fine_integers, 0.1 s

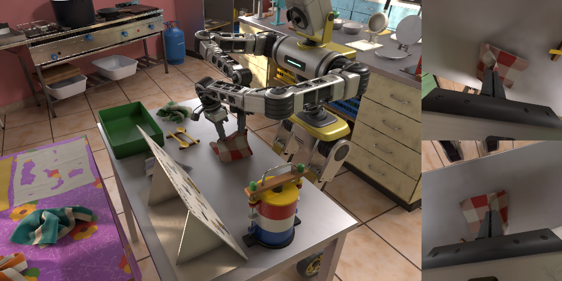R 329 -19 96, 10 17 -98, 1 98 17, 3. L 416 -18 96, -21 17 -96, -2 -98 -17, 2. Base. Camera 904 879 757, -36 -75 -56, -89 46 -4
32900,-1934,9580,236,30300,2633,282,41617,-1785,9565,-29503,-29,3198,188,0,0,0

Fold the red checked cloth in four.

32914,-3598,8369,262,30191,3285,59,41580,-3361,8456,-29081,-104,3086,350,-4,-1,0
